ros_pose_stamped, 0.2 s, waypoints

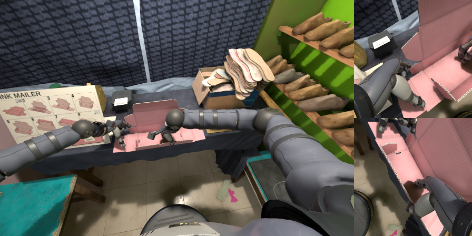R 463 -36 782, -26 -16 -95, 86 41 -30, 64, tips 19 29 119, 21 105 124, 2 110 122, -12 107 122, -28 104 102. L 544 178 784, -14 -37 -92, -98 21 7, 71, tips 15 12 123, 15 -105 124, 6 -43 74, -10 -40 66, -21 -39 60. Base. Head -10 50. Camera 124 -13 1375, 64 -11 -76, -17 -98 0
right_pose: {position: {x: 0.4632, y: -0.0361, z: 0.7824}, orientation: {x: -0.527, y: -0.836, z: 0.137, w: 0.069}}
right_gripper: {position: 0.0636}
right_thumb: {thumb_x: 0.0190, thumb_y: 0.0291, thumb_z: 0.1185}
right_index: {index_x: 0.0212, index_y: 0.1053, index_z: 0.1244}
right_middle: {middle_x: 0.0021, middle_y: 0.1103, middle_z: 0.1215}
right_ring: {ring_x: -0.0122, ring_y: 0.1065, ring_z: 0.1216}
right_little: {little_x: -0.0280, little_y: 0.1043, little_z: 0.1022}
left_pose: {position: {x: 0.5439, y: 0.1782, z: 0.7844}, orientation: {x: 0.621, y: -0.758, z: 0.099, w: 0.175}}
left_gripper: {position: 0.0713}
left_thumb: {thumb_x: 0.0146, thumb_y: 0.0124, thumb_z: 0.1226}
left_index: {index_x: 0.0151, index_y: -0.1046, index_z: 0.1241}
left_middle: {middle_x: 0.0061, middle_y: -0.0433, middle_z: 0.0740}
left_ring: {ring_x: -0.0101, ring_y: -0.0396, ring_z: 0.0659}
left_little: {little_x: -0.0214, little_y: -0.0389, little_z: 0.0596}
base: {forward: 0.0000, left: 0.0000, turn_left: 0.000}
head: {pan: -0.176, tilt: 0.872}

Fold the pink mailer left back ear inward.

right_pose: {position: {x: 0.4578, y: -0.0394, z: 0.7710}, orientation: {x: -0.522, y: -0.833, z: 0.160, w: 0.087}}
right_gripper: {position: 0.0619}
right_thumb: {thumb_x: 0.0184, thumb_y: 0.0301, thumb_z: 0.1189}
right_index: {index_x: 0.0212, index_y: 0.1057, index_z: 0.1245}
right_middle: {middle_x: 0.0039, middle_y: 0.1086, middle_z: 0.1240}
right_ring: {ring_x: -0.0122, ring_y: 0.1065, ring_z: 0.1217}
right_little: {little_x: -0.0278, little_y: 0.1040, little_z: 0.1020}
left_pose: {position: {x: 0.5238, y: 0.1810, z: 0.7895}, orientation: {x: 0.627, y: -0.749, z: 0.092, w: 0.192}}
left_gripper: {position: 0.0714}
left_thumb: {thumb_x: 0.0147, thumb_y: 0.0125, thumb_z: 0.1226}
left_index: {index_x: 0.0150, index_y: -0.1053, index_z: 0.1241}
left_middle: {middle_x: 0.0062, middle_y: -0.0430, middle_z: 0.0742}
left_ring: {ring_x: -0.0101, ring_y: -0.0397, ring_z: 0.0659}
left_little: {little_x: -0.0207, little_y: -0.0389, little_z: 0.0599}
